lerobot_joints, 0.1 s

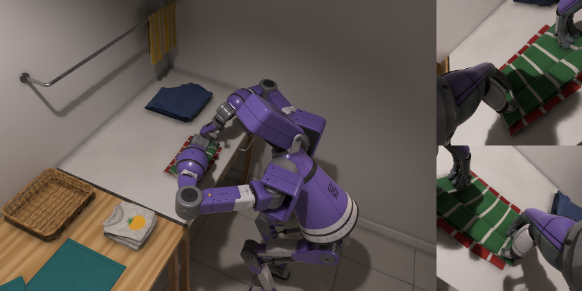R joints 129 47 -88 122 71 -81 69, 489 -103 848, -20 0 -98, 97 14 -20, 33, tips 15 23 124, 21 70 125, 4 71 125, -13 72 122. L joints 130 44 -89 119 71 -81 69, 499 88 848, -21 0 -98, -97 14 21, 33, tips 14 -23 124, 21 -71 125, 4 -71 126, -13 -72 122. Torso joints 266. Base. Camera -20 1036 2032, 27 -67 -69, -90 -42 5
{"right_j1.pos": 128.8, "right_j2.pos": 47.3, "right_j3.pos": -87.8, "right_j4.pos": 122.1, "right_j5.pos": 70.8, "right_j6.pos": -81.4, "right_j7.pos": 68.6, "right_grip.pos": 35, "right_thumb_x.pos": 15.0, "right_thumb_y.pos": 22.7, "right_thumb_z.pos": 124.5, "right_index_x.pos": 20.8, "right_index_y.pos": 70.4, "right_index_z.pos": 125.2, "right_middle_x.pos": 4.1, "right_middle_y.pos": 71.3, "right_middle_z.pos": 125.4, "right_ring_x.pos": -13.0, "right_ring_y.pos": 71.6, "right_ring_z.pos": 121.7, "left_j1.pos": 129.9, "left_j2.pos": 43.8, "left_j3.pos": -89.2, "left_j4.pos": 119.0, "left_j5.pos": 71.2, "left_j6.pos": -80.8, "left_j7.pos": 69.2, "left_grip.pos": 34, "left_thumb_x.pos": 14.5, "left_thumb_y.pos": -23.2, "left_thumb_z.pos": 124.4, "left_index_x.pos": 21.1, "left_index_y.pos": -70.6, "left_index_z.pos": 125.4, "left_middle_x.pos": 3.9, "left_middle_y.pos": -71.0, "left_middle_z.pos": 125.7, "left_ring_x.pos": -12.8, "left_ring_y.pos": -71.8, "left_ring_z.pos": 121.5, "t1.pos": 266.0, "forward.pos": 0.0, "left.pos": 0.0, "turn_left.pos": 0.0}

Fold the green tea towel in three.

{"right_j1.pos": 128.6, "right_j2.pos": 47.4, "right_j3.pos": -87.9, "right_j4.pos": 122.3, "right_j5.pos": 70.6, "right_j6.pos": -81.3, "right_j7.pos": 68.8, "right_grip.pos": 35, "right_thumb_x.pos": 15.1, "right_thumb_y.pos": 21.9, "right_thumb_z.pos": 124.5, "right_index_x.pos": 20.8, "right_index_y.pos": 70.8, "right_index_z.pos": 125.2, "right_middle_x.pos": 4.1, "right_middle_y.pos": 71.8, "right_middle_z.pos": 125.3, "right_ring_x.pos": -13.0, "right_ring_y.pos": 72.1, "right_ring_z.pos": 121.6, "left_j1.pos": 129.8, "left_j2.pos": 43.9, "left_j3.pos": -89.3, "left_j4.pos": 119.1, "left_j5.pos": 71.0, "left_j6.pos": -80.6, "left_j7.pos": 69.2, "left_grip.pos": 35, "left_thumb_x.pos": 14.6, "left_thumb_y.pos": -22.6, "left_thumb_z.pos": 124.4, "left_index_x.pos": 21.0, "left_index_y.pos": -71.0, "left_index_z.pos": 125.4, "left_middle_x.pos": 3.9, "left_middle_y.pos": -71.4, "left_middle_z.pos": 125.7, "left_ring_x.pos": -12.7, "left_ring_y.pos": -72.3, "left_ring_z.pos": 121.5, "t1.pos": 266.0, "forward.pos": 0.0, "left.pos": 0.0, "turn_left.pos": 0.0}
